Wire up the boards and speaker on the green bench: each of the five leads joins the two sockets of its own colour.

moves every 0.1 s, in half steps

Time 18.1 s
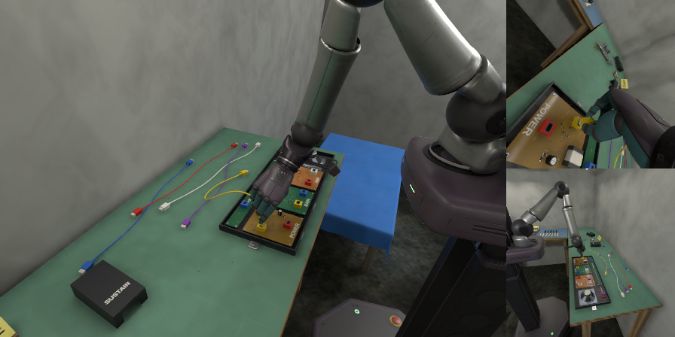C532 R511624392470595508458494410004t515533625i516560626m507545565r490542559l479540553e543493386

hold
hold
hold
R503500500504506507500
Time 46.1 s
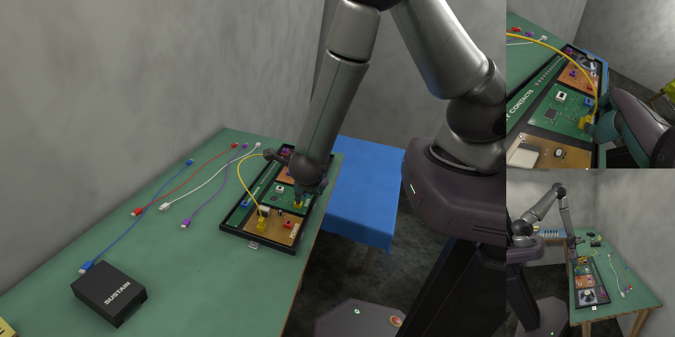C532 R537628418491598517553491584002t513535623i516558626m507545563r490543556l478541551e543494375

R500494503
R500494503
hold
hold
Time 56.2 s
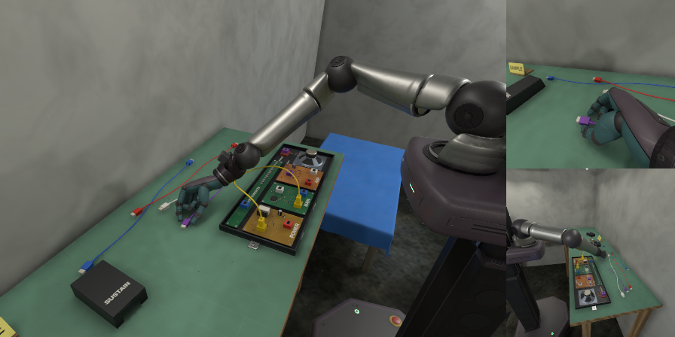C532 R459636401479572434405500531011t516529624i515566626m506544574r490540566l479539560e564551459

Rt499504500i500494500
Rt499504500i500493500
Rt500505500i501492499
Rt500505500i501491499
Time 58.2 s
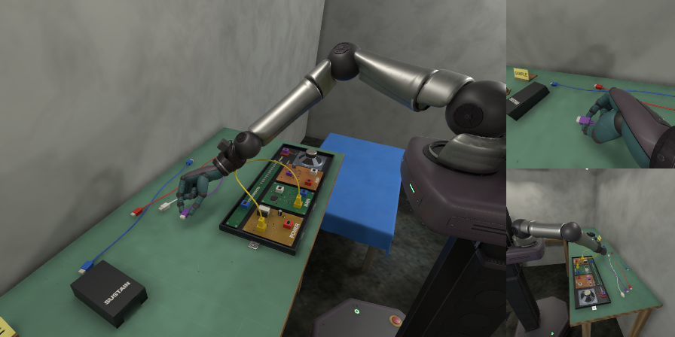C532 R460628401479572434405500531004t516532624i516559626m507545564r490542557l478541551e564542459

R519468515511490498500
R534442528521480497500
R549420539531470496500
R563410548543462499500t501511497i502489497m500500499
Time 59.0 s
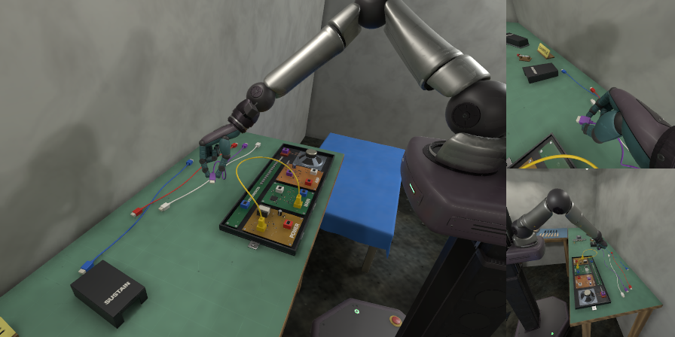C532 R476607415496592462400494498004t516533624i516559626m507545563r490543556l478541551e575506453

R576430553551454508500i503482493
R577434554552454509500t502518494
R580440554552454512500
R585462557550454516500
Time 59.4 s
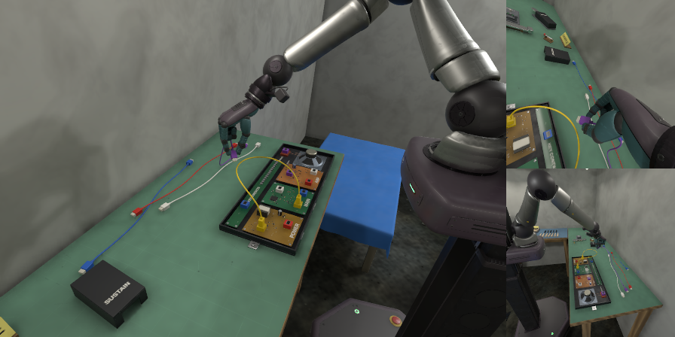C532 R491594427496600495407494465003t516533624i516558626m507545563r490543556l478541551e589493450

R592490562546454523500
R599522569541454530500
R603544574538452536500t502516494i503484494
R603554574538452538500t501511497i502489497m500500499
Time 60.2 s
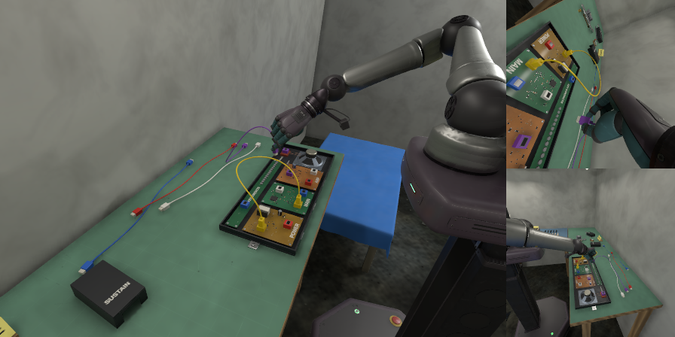C532 R523606453450582527444493418004t516533625i516559626m507545562r490543556l478541551e643529465

R576568555527466529500t501510497
R548572535518478519500
R525570518509488510500t501512496i502488496
R508558506t501513496i502486496
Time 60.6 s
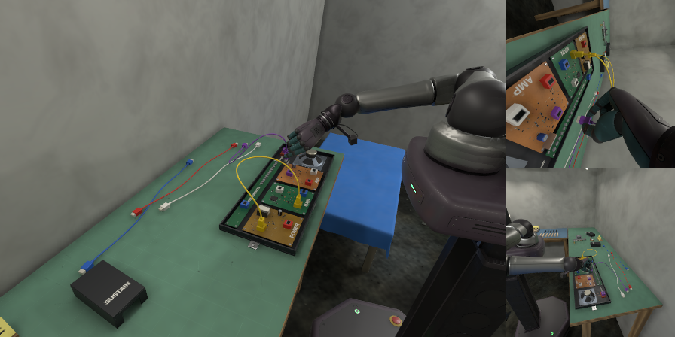C532 R533617460434570528458496409004t516533624i516559626m507545563r490543556l478541551e659556459

R501542499t501509497i502491497m500500499
R500522497
hold
Ri501491497
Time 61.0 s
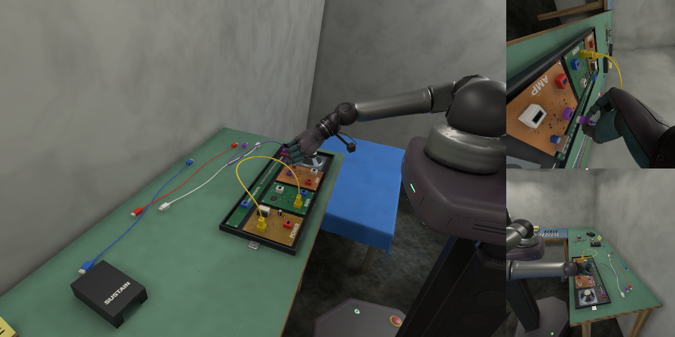C532 R533623460434570528458497409004t516533624i516559626m507545562r490543556l478541551e659560458

hold
hold
hold
hold
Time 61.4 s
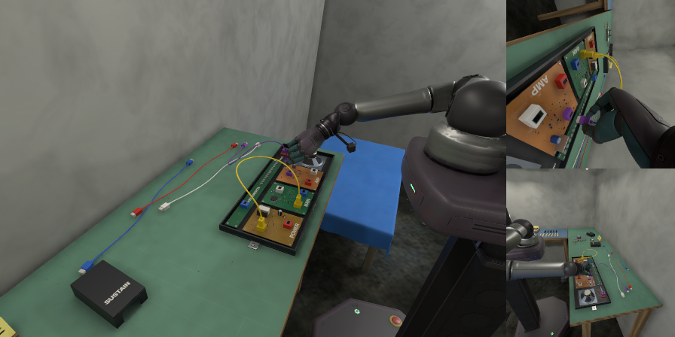C532 R533623460434570528458497409004t516533624i516559626m507545562r490543556l478541551e659560458

R499500499
hold
hold
hold
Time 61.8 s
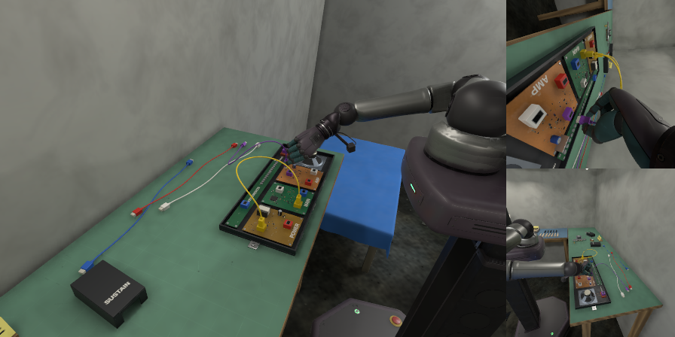C532 R533623460434570528458497409004t516533624i516559626m507545562r490543556l478541551e659560459

hold
hold
hold
hold
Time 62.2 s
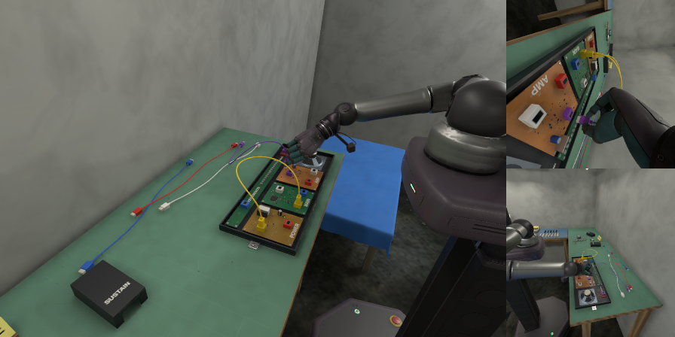C532 R533623460434570528458497409004t516533624i516559626m507545562r490543556l478541551e659560459

hold
R499500499501498501500
R499514499503496500500t501508498m500500501r500500501
R499526499504492496500i501492498
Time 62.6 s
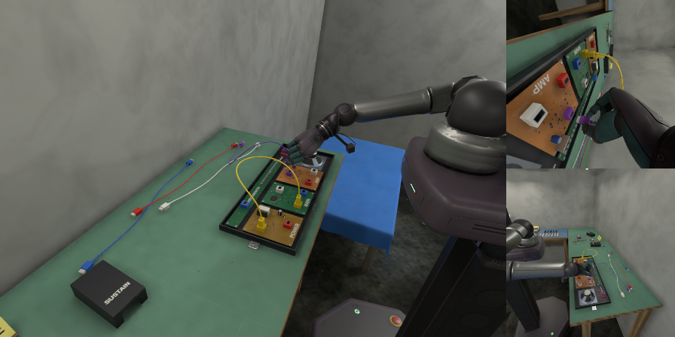C532 R533624460434570527460498409004t516533624i516559626m507545563r490543556l478541551e659560459

R499522499495494480500t501507498m500499502r500499501l500500501
R497508500483498464500
R496496501477502451500i501492498r500499501
R494494500472502447500m500500501l501500501
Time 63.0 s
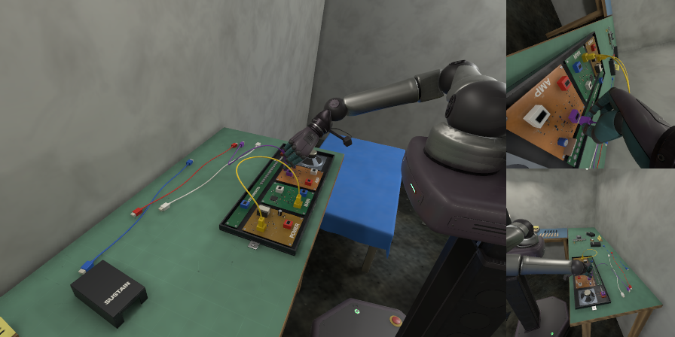C532 R533626460450584519461497408004t516533624i516560626m507544564r490542557l478541552e650552465

R494494500474502445500
R493494501472502447500
R493494504472502447500t500506498i501491497m500500501
R493494504474502448500e399476520
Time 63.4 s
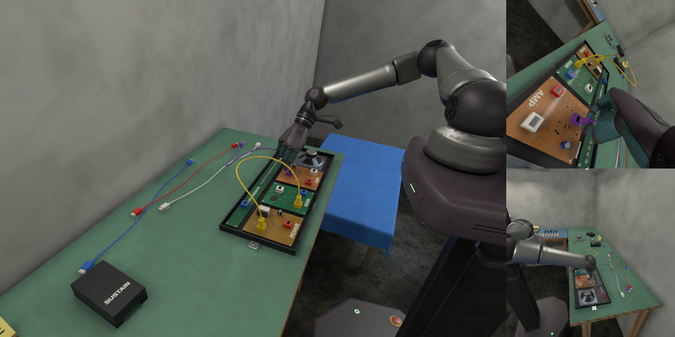C532 R533626460479598504458495409004t515532624i516559626m507544565r490542558l479541553e632540471

R496490501484500468500e439486510
R500484497496500493500
R512484492508500514500
R522488488513502526500
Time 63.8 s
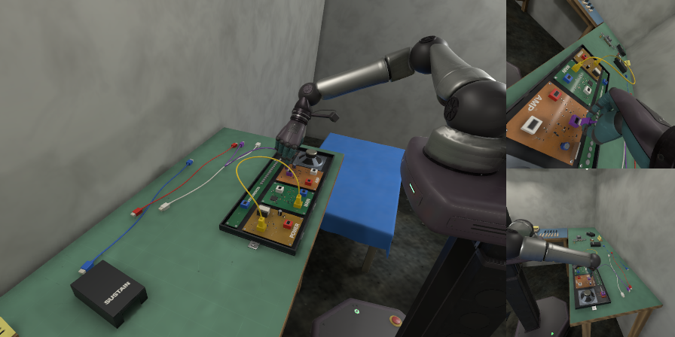C532 R533624460484599502458495409004t515532624i516558626m507544566r490542558l479541553e627538471

R525494488513502526500
R520498489509502519500r500500501l500499501
R512500492505500512500
R506500495
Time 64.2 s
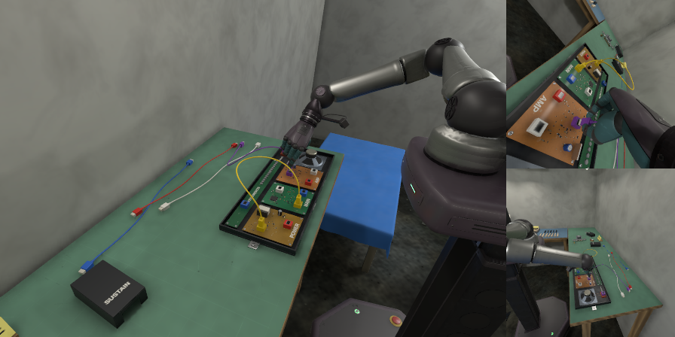C532 R536624459473596507458495410004t515532624i516558626m507544566r490542559l479540553e637539469

hold
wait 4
R503500497
hold
hold
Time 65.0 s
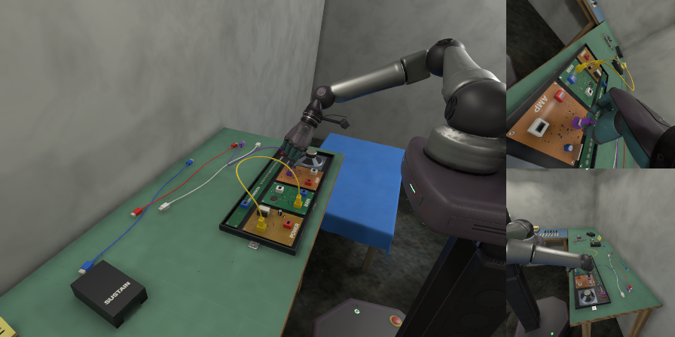C532 R536624459473596507458495409004t515532624i516558626m507544566r490542559l478540554e637539469

hold
R502498496503502506500
R504500496505506514500
R506500495508508520500
R506500495508508520500
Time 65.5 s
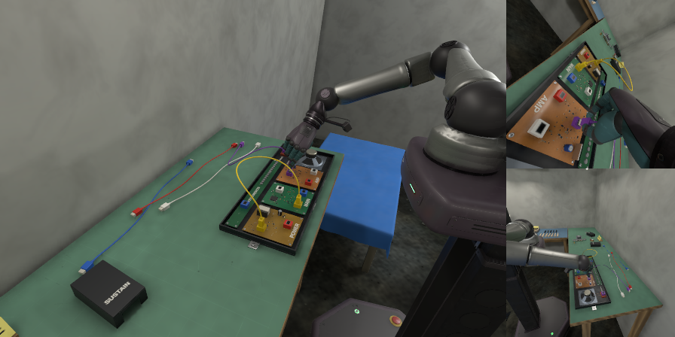C532 R536624459467594510456494410004t515532624i516558626m507544566r490542559l478540554e642540468

R503504494508504514500
R502508496504502507500
R500508497
R500506497
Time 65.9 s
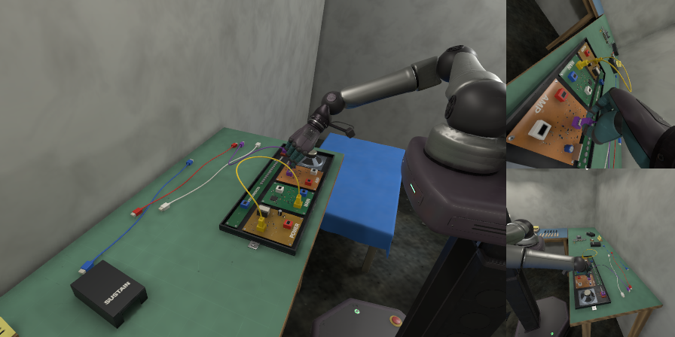C532 R537625458462591514455494411004t515532624i516558626m507544566r490542559l478540554e645543466

R501504499
R501504501t501508498i502491497
R501504501t501510498i502490497m500500499r499500499l500501499
R500504500t501511498i502489497m500500498r499501498l500501498
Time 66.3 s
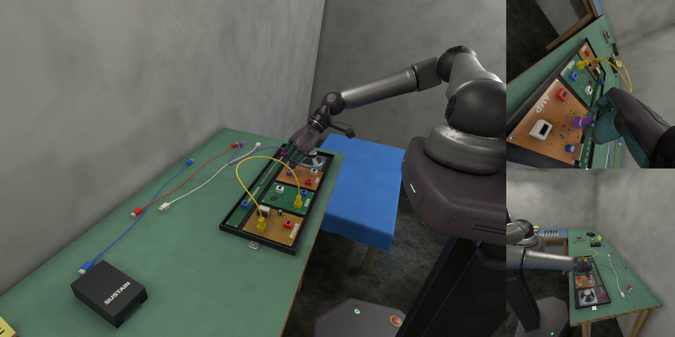C532 R537626459461591514455494411004t515532624i516558626m507544566r490542559l478541553e646543466

R499504499t501512497i501488496m500501498
Rt502513496i502486495r500501498
Rt502514496i502485495
Rm500500499
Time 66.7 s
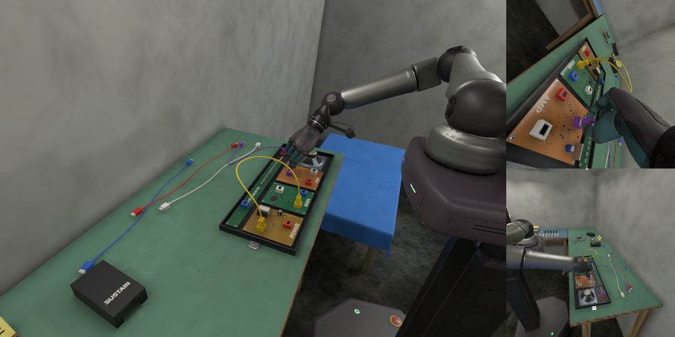C532 R537626459461591514455494411004t514533624i516558626m507545564r490543557l478541552e645543466

Rl500501499
hold
R499506499500502500500t503523492i504477490m500500501l501500500
R499512499500504500500t505534484i507466481r500500501l501499501
R499514499499502501500t505537482i507463479
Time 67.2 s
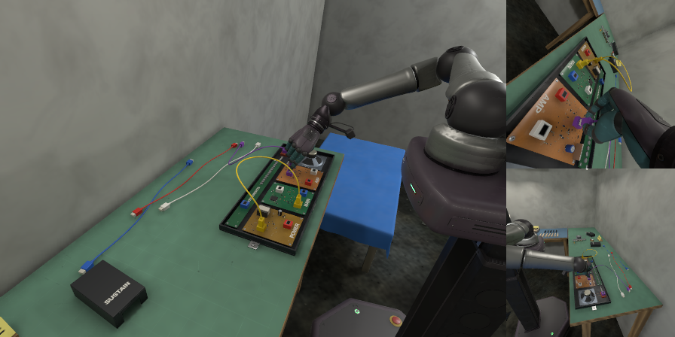C532 R537626458461591514454494412003t514534624i518558626m507545564r490543556l478542551e646543466

R499514499497492500500i506463478m500500499r500500499
R496514498497490500500r500500499l500500499
R493514498503494497500
R493516498506506497500
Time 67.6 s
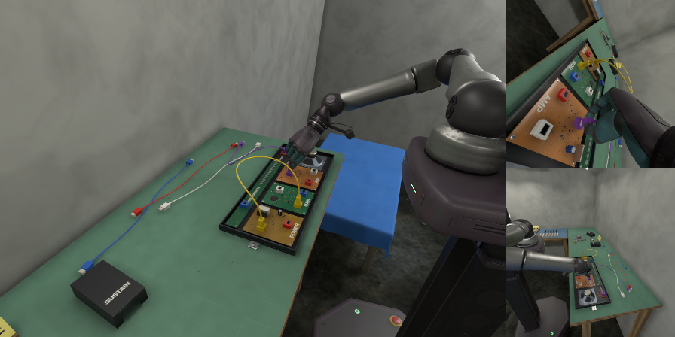C532 R537626458461591512457493410002t512534624i516558626m507545563r490543556l478541551e645544467

R496516498503518497500
R497516500500526500500
R497516503501530499500
R498516504500526500500
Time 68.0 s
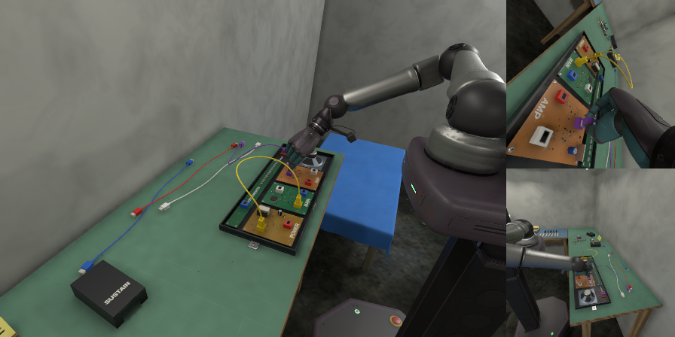C532 R536627458463591518445495416001t510535623i516558626m507545563r490543556l478541551e646540466

R500514506496516501500
R500516506494502503500
R500516506497486500500
R498516504501482499500
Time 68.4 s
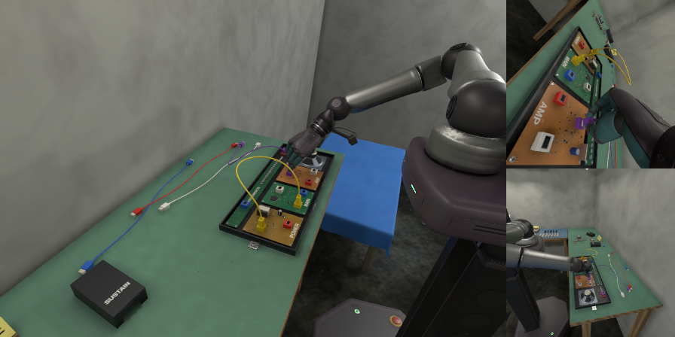C532 R536627458463591519441493420001t508536623i516558626m507545563r490543556l478541551e647541466

R498516504503486497500
hold
hold
R497514503
hold
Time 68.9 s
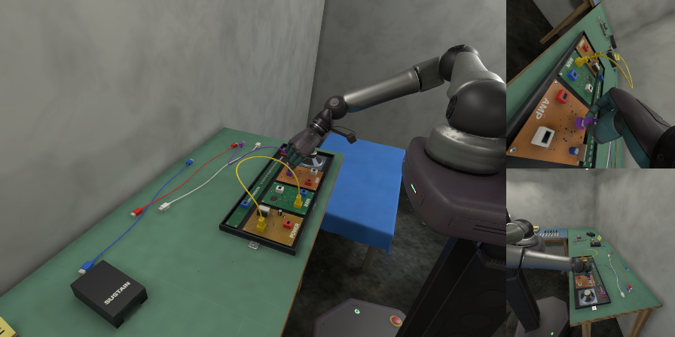C532 R536627458462591517447494415001t508536623i516558626m507545563r490543556l478541551e646542466

R499500501500500500500t510532486i507464481l500501500
R499498501t509527489i505469485
R497496503499498499500t509523492i505472488
R497492503t508521493i504474489
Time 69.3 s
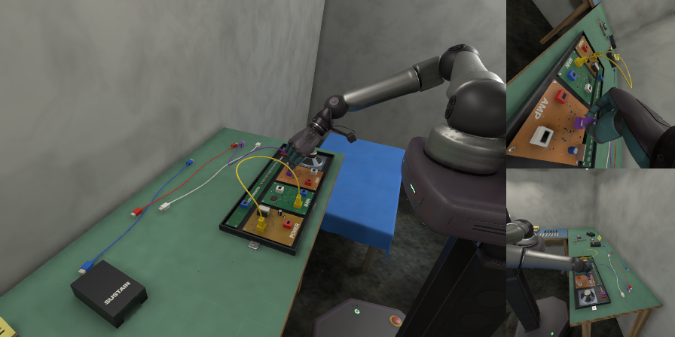C532 R536627458462591517447494415002t510535624i516558626m507545563r490543556l478542551e646542466

R497490503t507520493i503476490
R499490501t506520493i503478491
Rt504518495i501481493
Rt503518494i496481492
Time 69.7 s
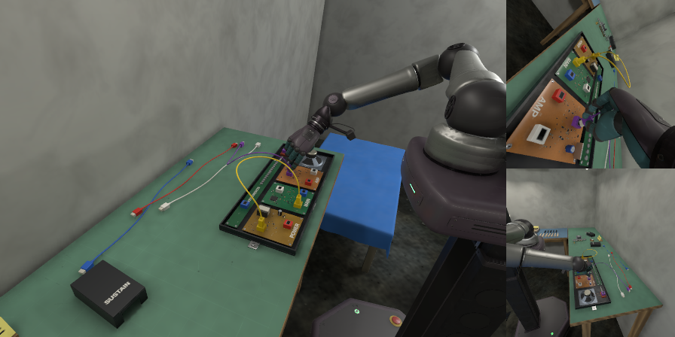C532 R536625459463591516448494415000t510541622i521555626m507545563r490543556l478542551e646541466

Rt505508498i494488495
Rt505503499i499489496
Rt504502500i501491497
Rt503504499m500500501r500500501l501499501
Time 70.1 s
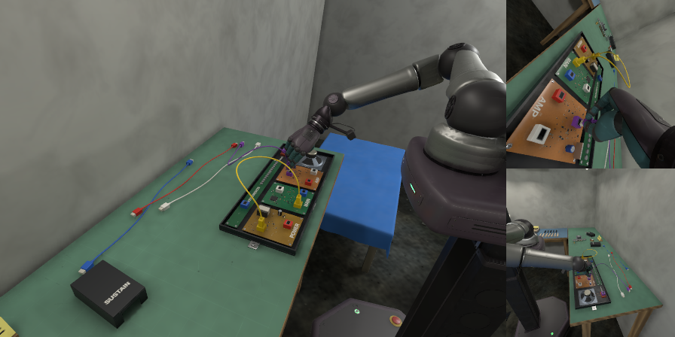C532 R536625459463591516448494415000t514538623i516556626m507545563r490543556l478542551e646541466

hold
Rm500499502l501499501
hold
hold
R504500499500504503500
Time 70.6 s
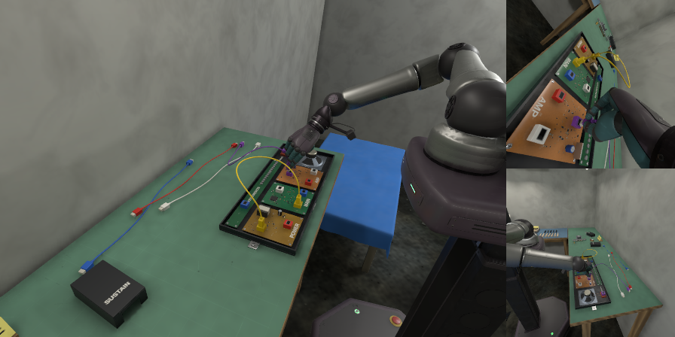C532 R536625459463591516448494415000t514537624i516556626m507544565r490543557l479541552e646541466

R509500498498508510500
R510502499498510510500
R507506499
R503508497
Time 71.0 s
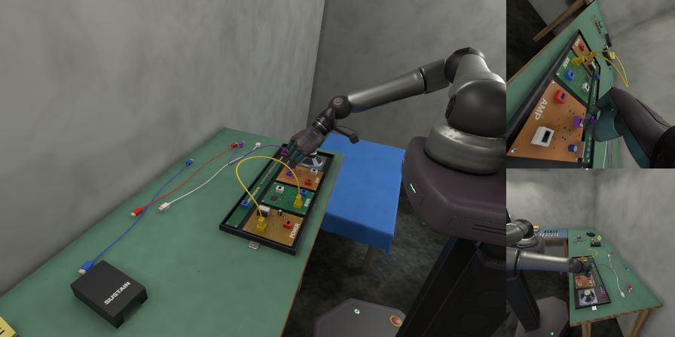C532 R537626459459590517444490418000t514537624i516556626m507544565r490543557l479541552e650543464

R499508496
R500508497t501506499i501490497
R500504500t501506498i501493497m500501499
R501502501t501507498i501492497r500500499l500501499
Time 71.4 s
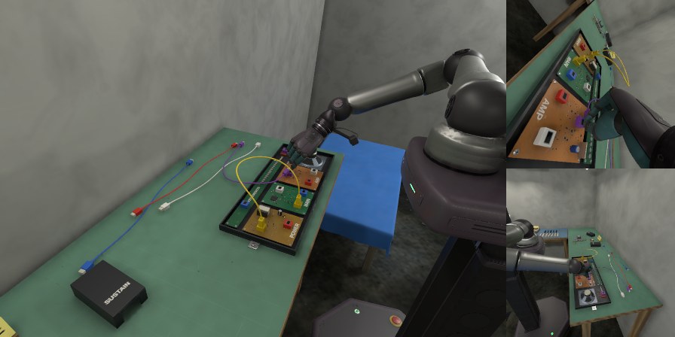C532 R537627459459590517444490418000t515540623i517550624m507544565r490543557l479541552e650544464

Rt500502501i500499501m499499510r500497509l500498508
Ri500500501
R500500497t500503501
Rt501504499i501495499m500501502
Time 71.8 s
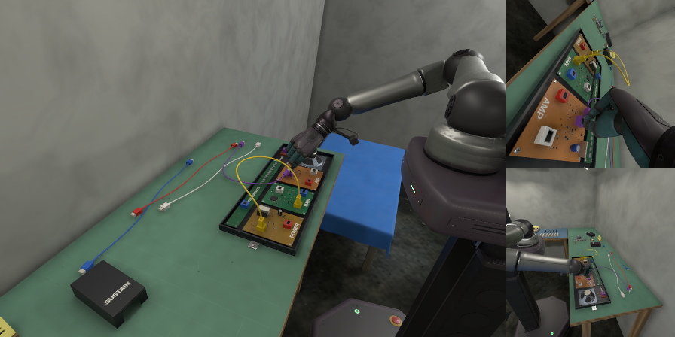C532 R537627459459590517444490418000t515540625i517552626m506543574r490540566l478539560e650544464

R500502497t501505498i501494498m500500498r500501498l501501498
Rt501505498m500500497r500500497
R500502500t500504499i500498499m500500497r500500497l501500497
Ri499500500m500500499r500500499l500500499
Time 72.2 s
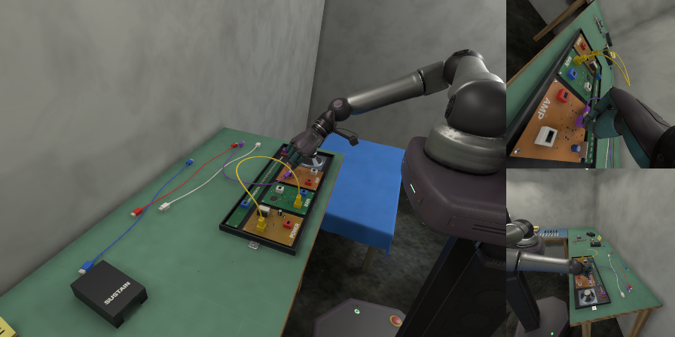C532 R537627459459590517444490418000t514538625i517549625m506544571r490540563l479539557e650545464

Rt501504499i500501500m500500501r500500501l500500501
Rt501504499m500500502r500500502l500500502
Rt501506498i501498499m500500501
Rt500503499i500501500m500500501
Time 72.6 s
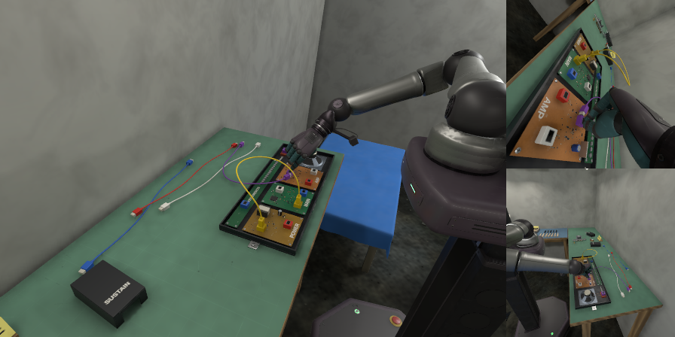C532 R537628459459590517444490418000t515539625i517550625m506543573r490540565l479539559e650545464

Rr500500501
Rm500500501
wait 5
R500494497t501502499i500503501l500500501
R499486499t500496500i499509502
R492474500t500489500i498516501
R482464501t500486500i498517500m500500501
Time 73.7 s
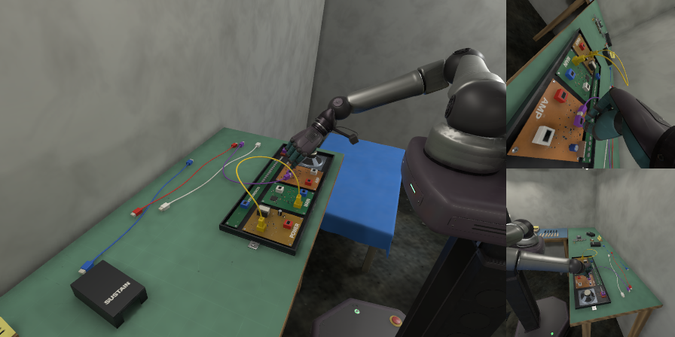C532 R537626459459590517444490418001t514534625i516557627m506543574r490540566l479539560e650543464

R466460501
R453460505t500495499
R446462506
R446466506
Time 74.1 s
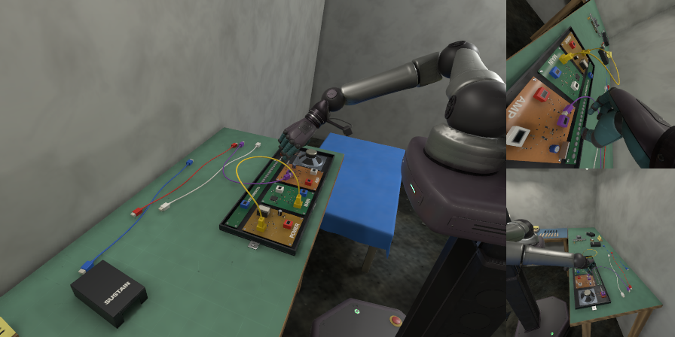C532 R530619460459590517444490418016t515525624i515569626m506544575r490540566l479539560e644539467

R457474504
R473484503
R486490499t501500501
R494494500
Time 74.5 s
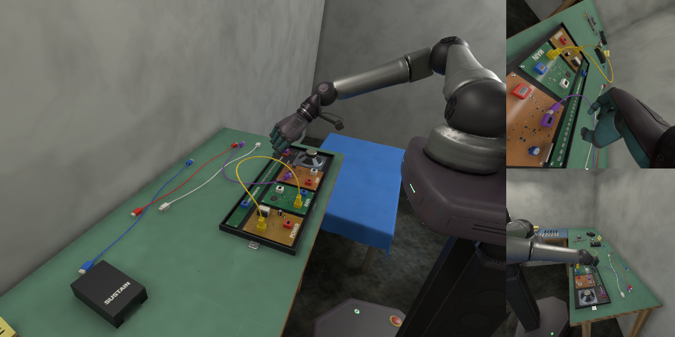C532 R524616461459590517444490418017t515524624i515569626m506544575r490540566l479539560e639537468

hold
Rt500501500
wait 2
R502492496500508500500
R502484493500518500500
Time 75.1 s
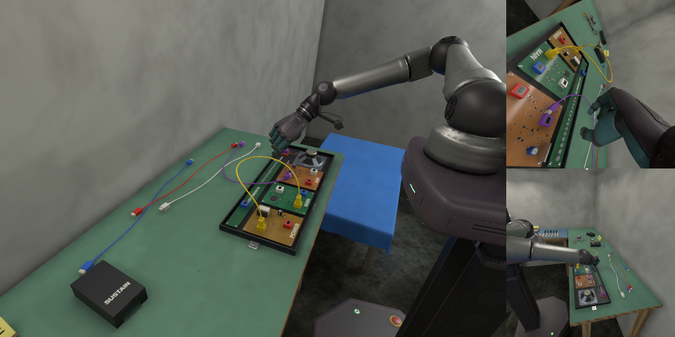C532 R524615461459590518443490418016t515525625i515569626m506544575r490540566l479539560e639537468

R505468487500536497500
R506454483500550497500
R508444482502562496500
R506442480502566496500
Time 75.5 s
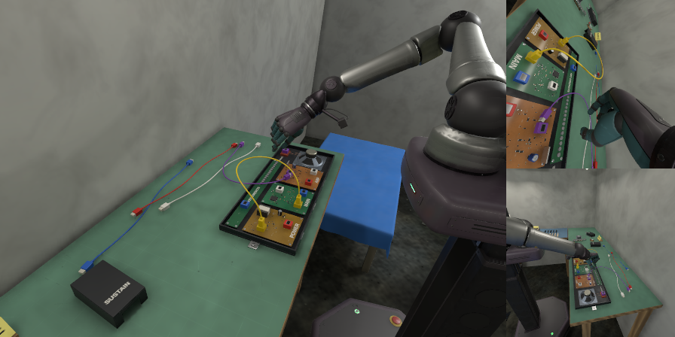C532 R525608460467590528423492436016t515525625i515569626m506544575r490540566l479539560e636517464

R506440480502568496500
R506438480500570497500
R506438483502572496500
R506440486502574496500
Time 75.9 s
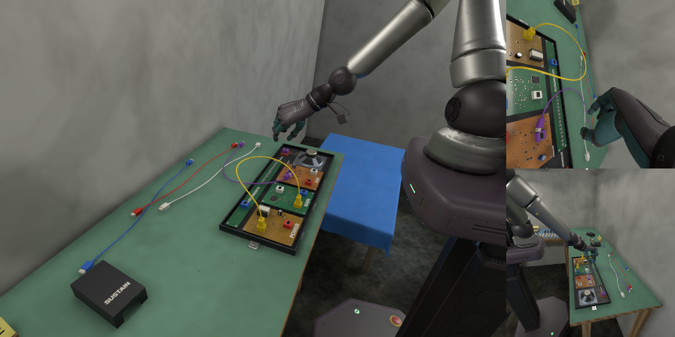C532 R526599456484591537404494473016t515525625i515569626m506543575r490540566l479539560e615483444

R505452487503572497500e379398339
R505470487503568497500e402438370
R508494488503566497500e409468401
R508514488502566496500e405490427
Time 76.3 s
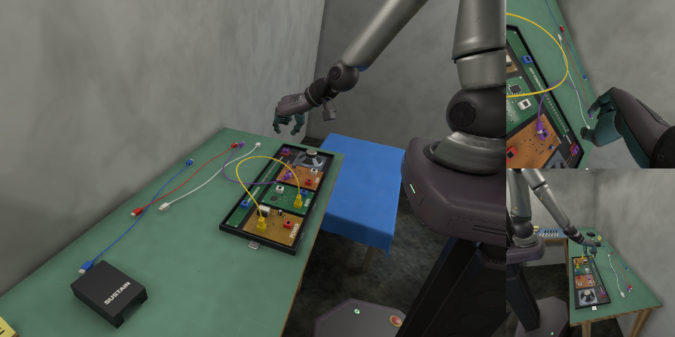C532 R528593454502591541401496514016t515525625i515569626m506543575r490540566l479539560e596469420

R509528486500568494500e406506448
R511536485502570493500e409516467
R511542485502568493500
R512548484500566492500
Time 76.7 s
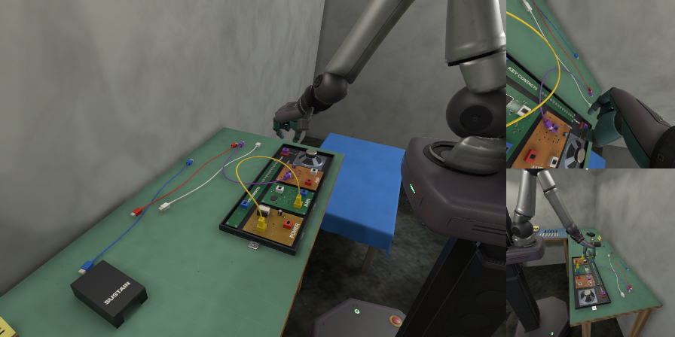C532 R530598452520591537415498553016t515525625i515569626m506543575r490540566l479539560e581471413

R509560486500554494500
R508576488499540496500
R506592495500524497500
R503600497
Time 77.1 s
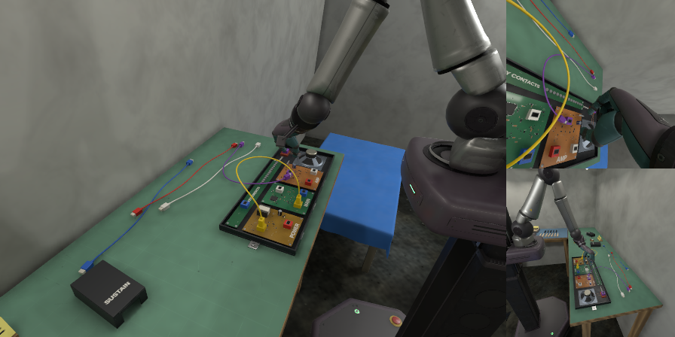C532 R531610450532590530432500574016t515525625i515569626m506543575r490540566l479539560e567480417

R504590499
R501568499
R503542500
R501520499
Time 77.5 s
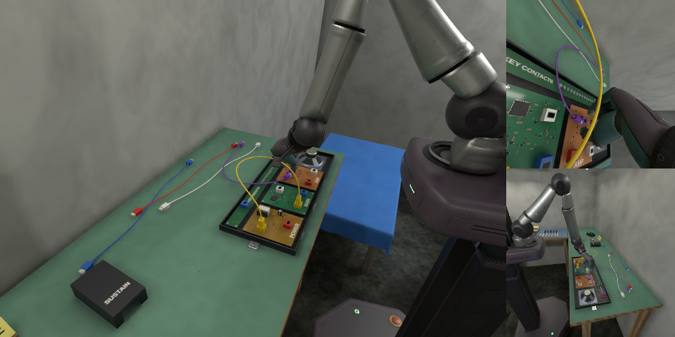C532 R531623450533590529434500575016t515525625i515569626m506543575r490540566l479539560e557490422

hold
hold
hold
R500504500506498495500
R497508500513498485500
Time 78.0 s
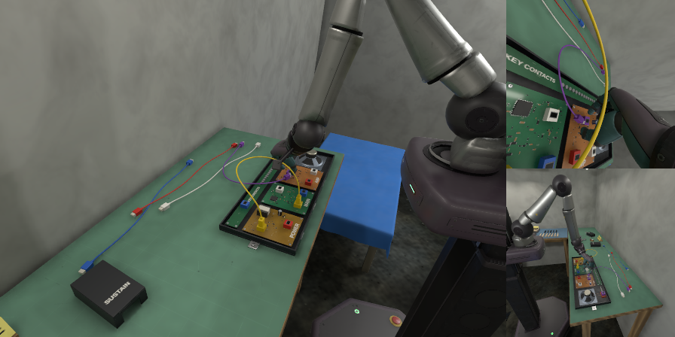C532 R531624450533590529433500575016t515525625i515569626m506543575r490540566l479539560e556491422

R493518501525498471500e443548476
R490524501536498462500e426568467
R492534500534498463500e425578466
R494536500527498470500
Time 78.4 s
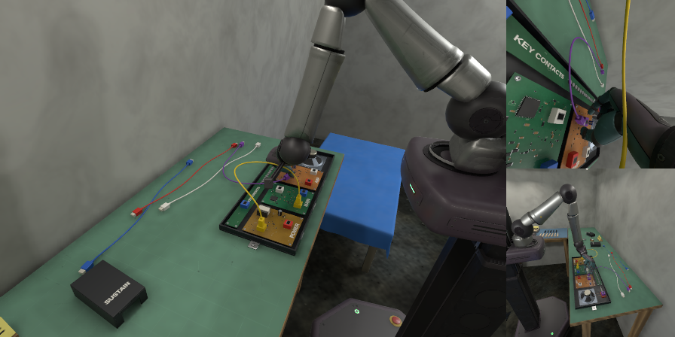C532 R530628451549575545432500574016t515525625i515569626m506543575r490540566l479539560e545501417

R500532500
R501524501507500493500
hold
hold
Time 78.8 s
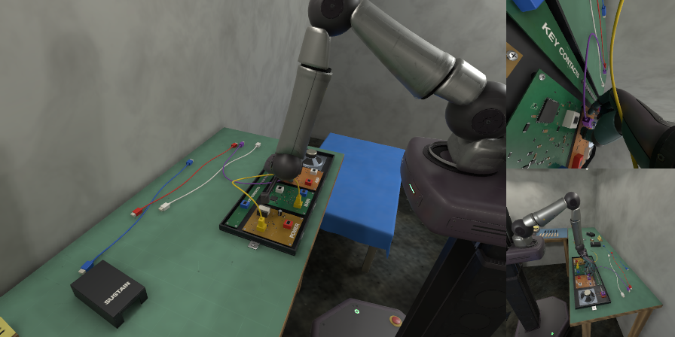C532 R530632451554568550432500573016t515525625i515569626m506543575r490540566l479539560e539509415

hold
R501500499
hold
hold
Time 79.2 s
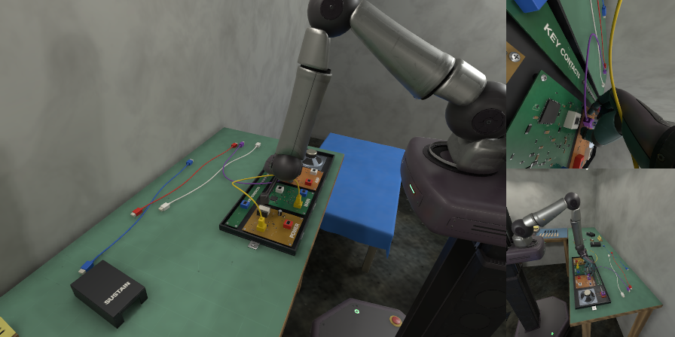C532 R530633451554568550432500573016t515525625i515569626m506543575r490540566l479539560e539509415

hold
Rt500506500i500494500
hold
Rt500506500i500494500
Rt500505500i501494500
